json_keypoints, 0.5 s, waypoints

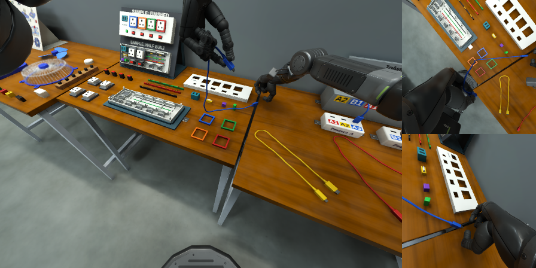R 736 -263 35, 0 0 -100, 93 36 0, 11, tips 17 28 106, 18 66 108, 6 44 74, -10 40 66, -21 39 60. L 530 -52 287, -35 -64 -68, -25 -64 73, 0, tips 15 -36 124, 16 -55 125, 6 -45 63, -10 -43 56, -22 -42 51. Base. Head 0 36. Camera 200 -2 426, 65 0 -76, 0 -100 0
{"right": {"points": [735.8, -263.2, 154.8, 721.4, -268.8, 34.8, 750.8, -257.4, 34.9], "thumb": [17.4, 28.2, 106.3], "index": [17.8, 65.6, 107.5], "middle": [6.5, 43.7, 74.2], "ring": [-10.2, 40.2, 66.3], "little": [-21.5, 39.3, 59.9]}, "left": {"points": [571.6, 24.9, 368.4, 527.5, -58.7, 293.8, 532.5, -46.0, 279.3], "thumb": [15.0, -35.8, 124.0], "index": [16.2, -54.6, 125.5], "middle": [6.5, -45.0, 62.9], "ring": [-10.0, -43.0, 55.8], "little": [-22.0, -42.3, 50.9]}, "base": [0.0, 0.0, 0.000], "head": [0.000, 0.627]}

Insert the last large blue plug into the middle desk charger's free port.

{"right": {"points": [731.0, -248.9, 113.8, 717.4, -256.5, -6.2, 744.9, -240.7, -6.2], "thumb": [17.4, 27.8, 106.2], "index": [17.6, 65.1, 107.4], "middle": [5.6, 43.8, 74.0], "ring": [-9.7, 40.1, 66.0], "little": [-21.2, 38.9, 59.6]}, "left": {"points": [571.7, 25.4, 368.3, 527.6, -58.4, 293.8, 532.6, -45.7, 279.3], "thumb": [16.3, -47.1, 120.3], "index": [18.1, -42.1, 120.8], "middle": [6.5, -45.1, 63.2], "ring": [-10.1, -43.2, 55.7], "little": [-21.7, -42.3, 50.8]}, "base": [0.0, -0.1, 0.000], "head": [-0.003, 0.627]}
